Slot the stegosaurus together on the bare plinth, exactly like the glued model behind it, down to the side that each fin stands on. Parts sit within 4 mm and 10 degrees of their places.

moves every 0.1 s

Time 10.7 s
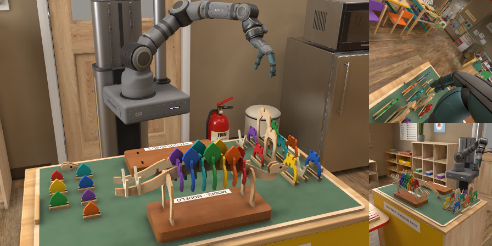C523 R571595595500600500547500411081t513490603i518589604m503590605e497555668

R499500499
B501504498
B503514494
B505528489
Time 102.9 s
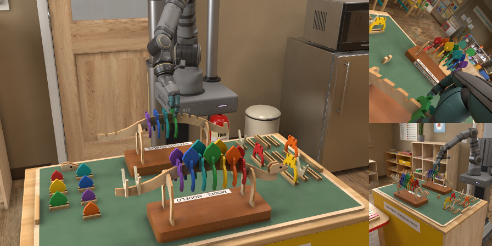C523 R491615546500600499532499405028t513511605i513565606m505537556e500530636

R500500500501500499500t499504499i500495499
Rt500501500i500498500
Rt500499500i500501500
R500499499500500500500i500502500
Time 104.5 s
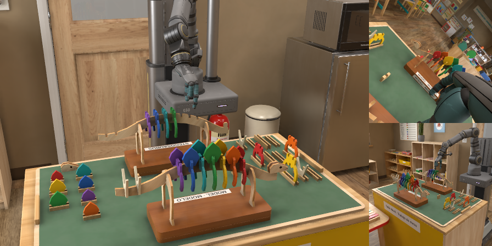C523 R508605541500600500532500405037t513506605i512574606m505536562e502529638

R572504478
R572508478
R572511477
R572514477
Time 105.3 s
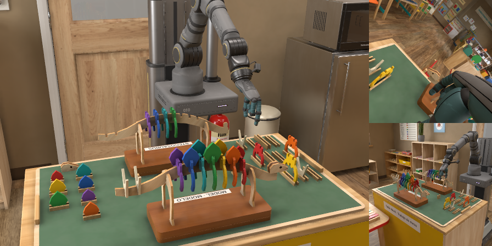C523 R553614528500600500532500405037t513506605i512574606m505536562e518537622

R566531480
R564534480500500500500
R559540481
R553543483
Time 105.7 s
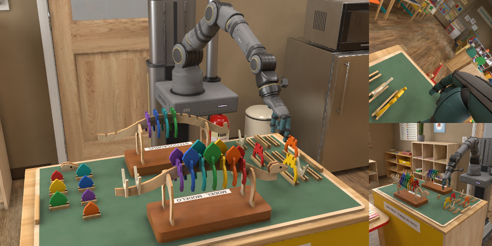C523 R574625522500600501532501405037t513506605i512574606m505536562e530549613

R539541488
R526535492
R512523496
R505512498
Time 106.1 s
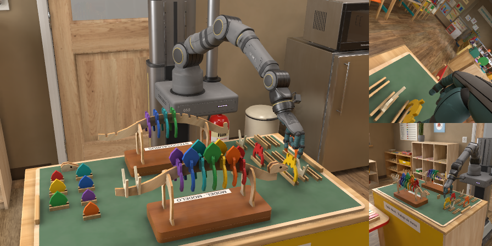C523 R582636519500600501532501405037t513506605i512574606m505536562e538560608

hold
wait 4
R498499500
hold
hold
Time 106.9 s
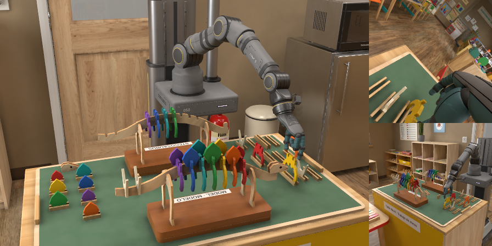C523 R583637519500600500532500405037t513506605i512574606m505536562e538561608

R499499500
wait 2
R499506500
R499512500500501500500t500502500i500499500
R498516500t500504500i500497500
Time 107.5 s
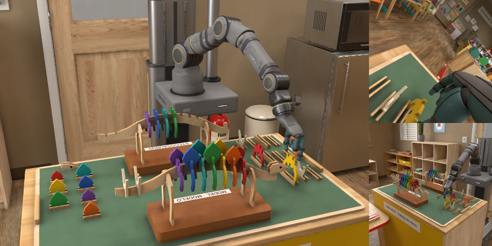C523 R582638519500600500532500405037t513506605i512573606m505536562e538561608

R499515500
R499510500t500504500i500497500
Rt500504500i500496500
hold
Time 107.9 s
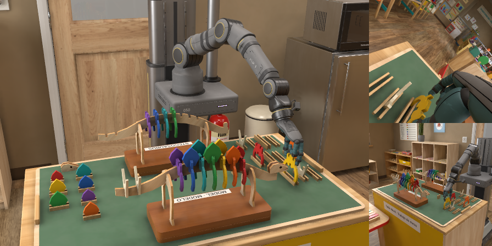C523 R582642519500600500531500405030t513511605i512569606m505536562e539563607

Rt500504500i500496500
Rt500499500i500499500
Rt500504500i501495500m500500499
R499496500i501495499m500500497
R499490500t501506499i501494499
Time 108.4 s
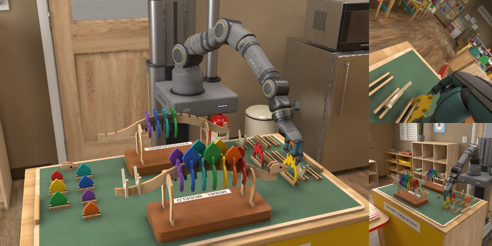C523 R582642519500600500531500405028t513512605i513567605m505536560e539563607

R495480501t500507499m500500497
R489470504m500500497
R477461508
R465455513t500506500i500494500m500500498
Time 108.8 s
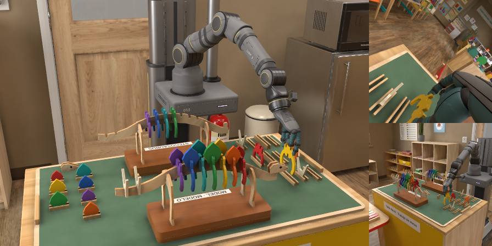C523 R578632521500600500531500405027t513512604i513567605m505536557e536557609

R454453516
R447454519
R444457520
R442459521
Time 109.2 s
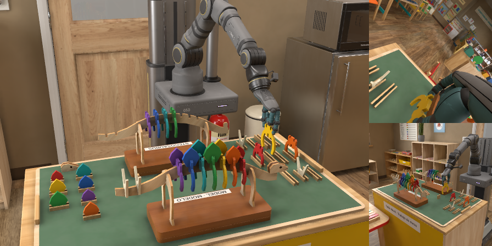C523 R564620525501600500531500405027t513512605i513567606m505536556e526544617

R441461521
R440463522
R439465522
R438467523
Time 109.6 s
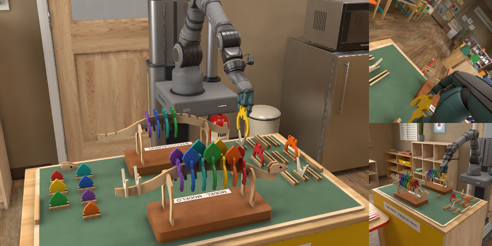C523 R543606533501600500531500405027t513512605i513567606m505536556e514534627

R437470523501500501500
R436472523
R435477523
R433481524
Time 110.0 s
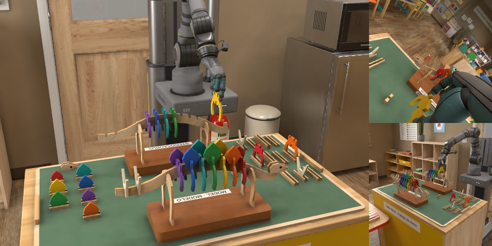C523 R525599539500600500531500405027t513512605i513567606m505536556e506530638

R435490523501500500500
R438500522
R447515519
R458529515
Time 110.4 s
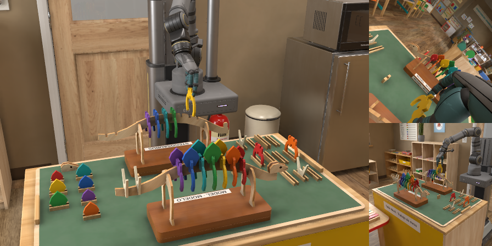C523 R503598547500600501531500405027t513512605i513567606m505536556e502528644

R472537510
R484537505t501506499m500501499
R492529502
R496518501
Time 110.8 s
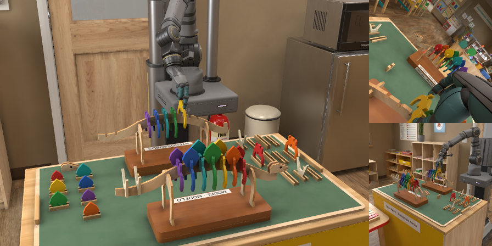C523 R498609549500600501531501405027t513513605i513567606m505537555e501529642

hold
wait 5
R501500499
hold
hold
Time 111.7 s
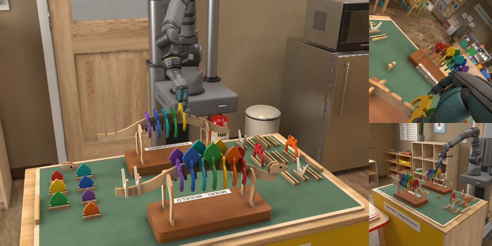C523 R498611549500600501531501405027t513513604i513567606m505537555e501529641

R501503499501500500500
R500505499502499501500
R500508499
R500509499
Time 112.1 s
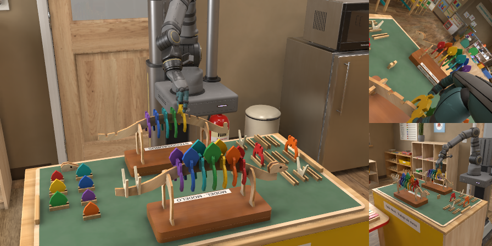C523 R498612549499600502532503405027t513512604i513567606m505537555e502529640

R500510500500500500500
R500510500
R499509500
R500508500
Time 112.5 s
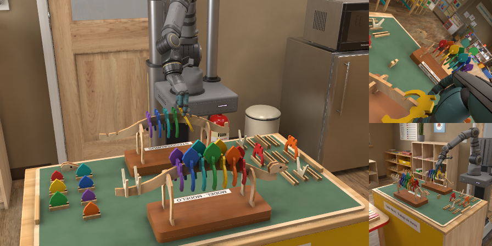C523 R498615549499600502532502405027t513513604i512567606m505537555e502529638

hold
R501503500
hold
hold
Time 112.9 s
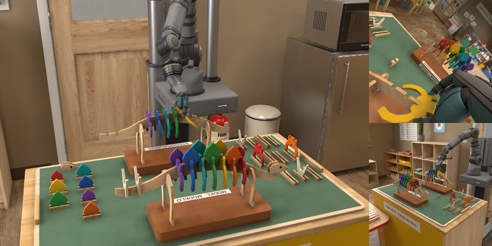C523 R498616549499600502532502405027t512513604i512567605m505537555e502529638

hold
hold
hold
hold
hold
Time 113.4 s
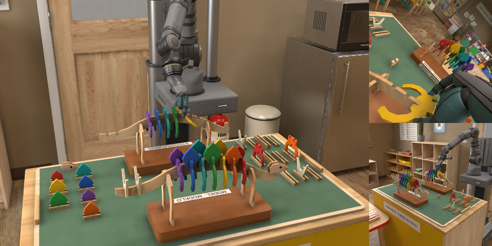C523 R498616549499600502532502405027t512513604i512567605m505537555e502529638

hold
hold
hold
hold
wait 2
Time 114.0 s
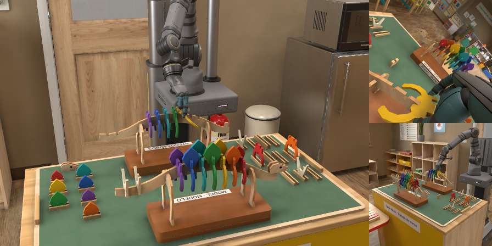C523 R498616549499600502532502405027t512513604i512567605m505537555e502529638

hold
hold
hold
hold
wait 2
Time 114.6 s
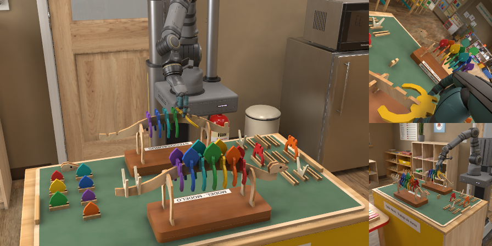C523 R498616549499600502532502405027t512513604i512567605m505537555e502529638

hold
hold
hold
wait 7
Rt503505500
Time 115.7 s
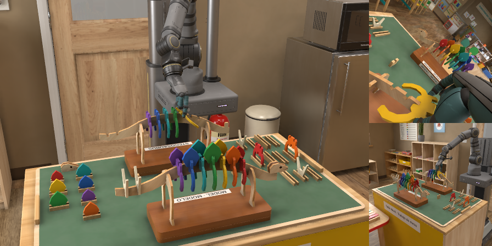C523 R498616549499600502532502405027t512512604i512567605m505537555e502529638

hold
hold
hold
hold
Rt501506499
